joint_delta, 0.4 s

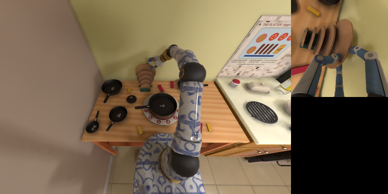R joints 9 46 12 62 32 53 -10, 742 104 209, 39 53 -75, 92 -23 31, 30, tips 0 -2 142, 30 16 147, -30 16 147. Torso joints 569. Base. Head 0 52. Camera 16 151 707, 62 0 -78, 0 -100 0

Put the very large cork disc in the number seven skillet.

R605529587481615564441498t500509495i500491498m500491499 B500500500
